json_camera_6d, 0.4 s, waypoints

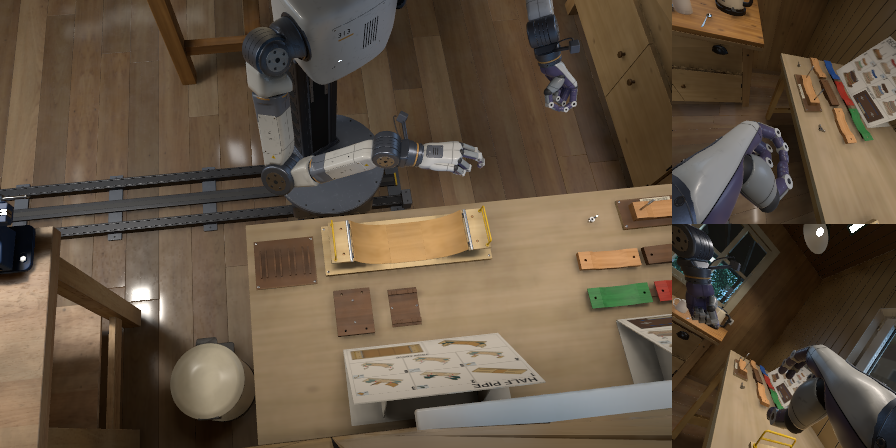R 337 -152 1445, 71 33 62, 69 -18 -70, 50, tips 15 14 125, 24 79 125, 7 80 125, -10 40 66, -22 39 59. L 597 -302 1535, -17 94 31, -91 -3 -42, 0, tips 17 -41 104, 22 -50 106, 7 -44 63, -10 -43 56, -22 -42 51. Base. Camera 1528, 1 -35 -94
{"right": {"position": [0.337, -0.152, 1.445], "rotation": [0.120, -0.929, 0.351, 0.690, -0.176, -0.702], "gripper": 0.050, "thumb": [0.015, 0.014, 0.125], "index": [0.024, 0.079, 0.125], "middle": [0.007, 0.080, 0.125], "ring": [-0.010, 0.040, 0.066], "little": [-0.022, 0.039, 0.059]}, "left": {"position": [0.597, -0.302, 1.535], "rotation": [0.382, 0.351, -0.855, -0.907, -0.032, -0.419], "gripper": 0.000, "thumb": [0.017, -0.041, 0.104], "index": [0.022, -0.050, 0.106], "middle": [0.007, -0.044, 0.063], "ring": [-0.010, -0.043, 0.056], "little": [-0.022, -0.042, 0.051]}, "base": [0.000, 0.000, 0.000]}

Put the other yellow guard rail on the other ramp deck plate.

{"right": {"position": [0.330, -0.169, 1.440], "rotation": [0.117, -0.930, 0.348, 0.619, -0.205, -0.758], "gripper": 0.050, "thumb": [0.015, 0.015, 0.124], "index": [0.024, 0.079, 0.125], "middle": [0.006, 0.080, 0.125], "ring": [-0.010, 0.040, 0.066], "little": [-0.021, 0.039, 0.058]}, "left": {"position": [0.598, -0.302, 1.536], "rotation": [0.383, 0.351, -0.854, -0.907, -0.031, -0.419], "gripper": 0.000, "thumb": [0.017, -0.041, 0.103], "index": [0.021, -0.050, 0.106], "middle": [0.007, -0.044, 0.066], "ring": [-0.010, -0.042, 0.059], "little": [-0.021, -0.041, 0.053]}, "base": [0.000, 0.000, 0.000]}
